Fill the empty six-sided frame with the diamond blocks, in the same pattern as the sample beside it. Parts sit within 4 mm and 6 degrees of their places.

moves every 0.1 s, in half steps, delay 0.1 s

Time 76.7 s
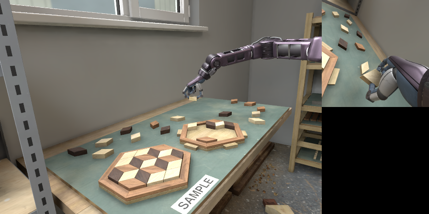C515 R534564503498600492403500524020t514516591i514561591m505537554r492533549l482533544e626509508

R450500386490522502500
R450502386491522505500
R449502387491522505500r500501499l500501500e415496451
R450502386491522505500e410498442
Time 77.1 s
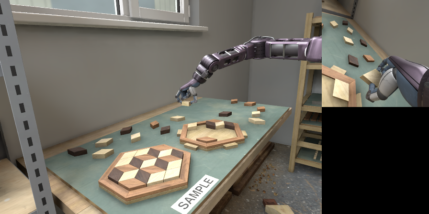C515 R523564479494599487408500538021t514516591i514561591m505538553r491534548l482534543e613508502

R451500388491522505500e412500434
R452502386491522505500e411502422
R451502388494522504500
R448498385493522506500
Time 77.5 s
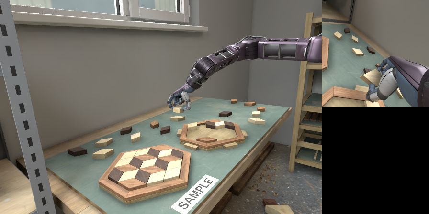C515 R512564456489598483415500552021t514516591i514561591m505538553r491535547l482535543e596507491

R451500388493522506500
R454506392493520506500
R460512406493520506500e446518399
R469522425496518505500e457520409
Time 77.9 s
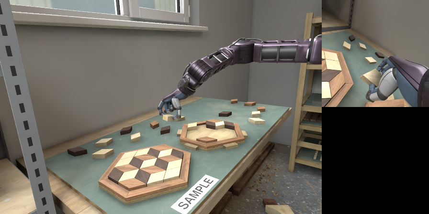C515 R501565433484597481423500564021t514516591i514561591m505538553r491535547l482535543e582510472

R482524454496514503500
R492522479498508504500
R500514496498504504500
hold
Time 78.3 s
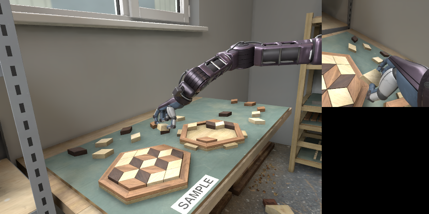C515 R497569424480596481429499570021t514516591i514561591m505538553r491535547l482535543e576513460

R504502502
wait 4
R505498503
hold
hold
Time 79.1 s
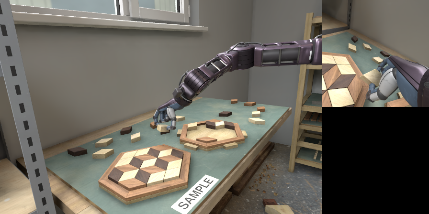C515 R497569424479596480429499571021t514516591i514561591m505538553r491535547l482535543e576514459

hold
B499501497
B496504486
B492508470
R507498499500500500500 B488512454
